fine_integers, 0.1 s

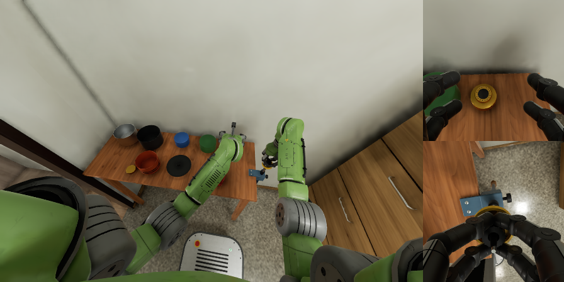R 517 -229 949, 0 0 -100, -13 -99 0, 0, tips 19 -6 147, 18 8 147, -18 6 147, -18 -7 147. L 601 -25 1014, 78 -5 -62, -6 -100 0, 73, tips 18 45 147, 18 -45 147, -18 -45 146, -18 44 146. Base. Head 9 52. Camera 108 10 1591, 61 9 -78, 15 -99 0
51690,-22910,94897,-31344,2071,7,0,1909,-584,14686,1842,754,14714,-1842,620,14738,-1842,-688,14688,60108,-2533,101387,27993,-833,13578,7314,1842,4455,14665,1842,-4459,14668,-1842,-4480,14638,-1842,4449,14643,0,0,0,1501,9003

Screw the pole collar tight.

51709,-22969,94933,-30672,6755,38,27,1809,473,14188,1842,-755,13967,-1842,-945,13962,-1842,786,14037,60102,-2527,101389,27992,-831,13574,7323,1842,4472,14665,1842,-4456,14655,-1842,-4512,14639,-1842,4470,14620,14,-13,1,1484,8997
